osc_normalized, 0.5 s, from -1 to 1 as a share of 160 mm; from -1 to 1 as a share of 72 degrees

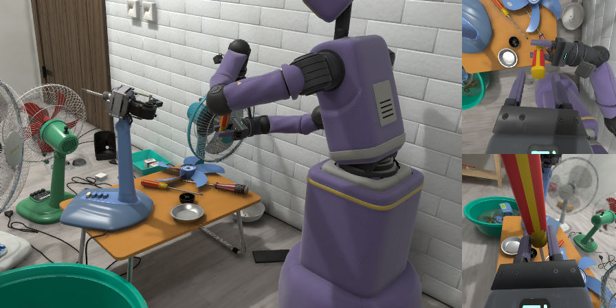R 494 112 520, 30 95 0, 91 -28 31, 24. L 454 111 636, 30 -9 -95, -30 -96 0, 44. Camera -560 1122 1053, 65 -66 -39, -70 -71 3

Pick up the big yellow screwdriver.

[0.000, 0.000, 0.000, 0.000, 0.000, 0.000, 1.00, 0.084, -0.023, -0.276, 0.000, 0.000, 0.000, -0.29]
